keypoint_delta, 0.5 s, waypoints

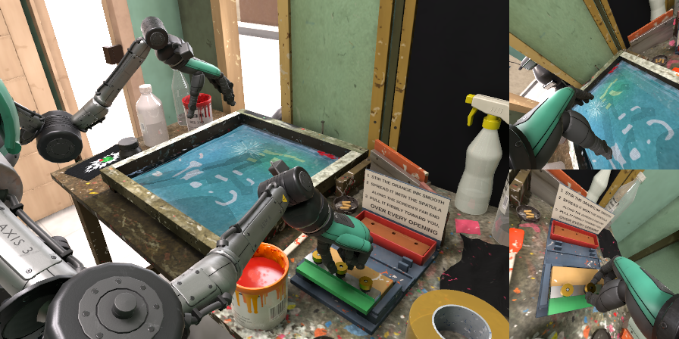R 118 515 520, -1 100 1, 97 1 24, 7, tips 16 32 124, 15 63 125, 6 45 62, -10 43 56, -22 41 51. L -132 362 929, 0 100 0, -81 0 -59, 96, tips 15 12 123, 21 -106 124, 4 -106 125, -13 -107 122, -28 -104 102. Base. Camera 597, -3 51 86, 100 7 0

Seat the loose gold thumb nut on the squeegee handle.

R499500501514500521486500477t501514496i503485495m500500500r500500500l500500500 L500500500 B500500500
